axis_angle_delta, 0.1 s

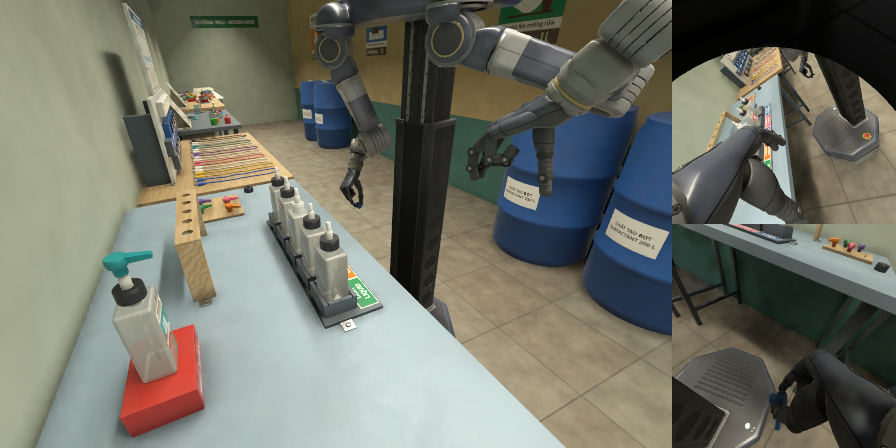R -38 -249 686, -12 39 -92, 99 -4 -14, 8, tips 16 30 124, 15 62 126, 7 45 63, -10 43 56, -22 42 51. L 241 449 1035, -1 0 -100, 0 100 0, 94, tips 15 8 124, 24 -101 125, 6 -101 125, -10 -40 66, -21 -39 60. Base. Camera 759 663 1222, -53 -71 -46, -79 62 -5

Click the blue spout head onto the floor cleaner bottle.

right position: 3.0 -2.3 4.2; rotation: -0.97 -0.13 -0.19 8.0; gripper: 0.0; thumb: 0.1 0.5 -0.1; index: 0.1 -0.5 -0.1; middle: 0.0 0.0 0.2; ring: 0.0 -0.1 0.2; little: 0.1 -0.1 0.2
left position: 0.0 0.0 0.0; gripper: 9.4; thumb: 0.0 0.0 0.0; index: 0.0 0.0 0.0; middle: 0.0 0.0 0.0; ring: 0.0 0.0 0.0; little: 0.0 0.0 0.0
